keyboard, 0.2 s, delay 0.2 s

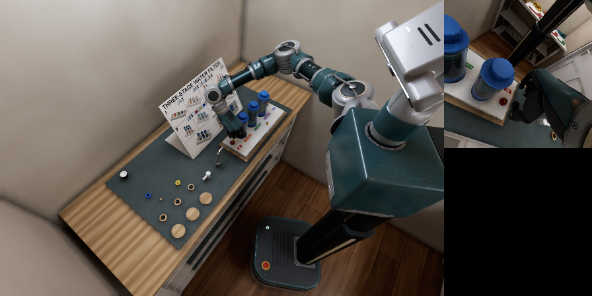R 51 836 650, -1 100 -1, 79 0 -61, 19, tips 17 23 107, 17 71 108, 6 44 74, -10 40 66, -22 39 60. Base. Camera 954, 0 82 57, 100 0 0

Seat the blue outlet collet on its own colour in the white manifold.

> f3
